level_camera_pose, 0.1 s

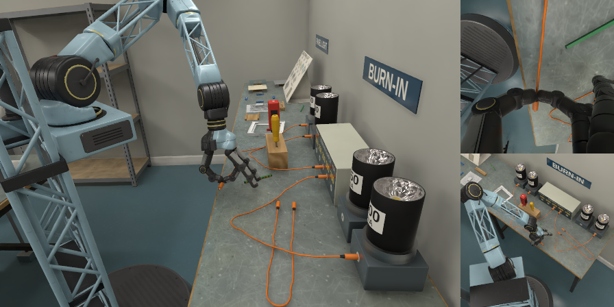R -64 496 839, 3 98 -21, 97 -8 -21, 0, tips 0 -13 159, 30 107 170, 0 8 161, -30 107 170. Base. Camera 547, -4 43 90, 100 8 0
R484624460503598479597492479000t500500500i500500500m500500500r500500500 B500500500

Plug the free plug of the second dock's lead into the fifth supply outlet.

R484624460503598478597492479000t500505498i500497501m500493496r500496502
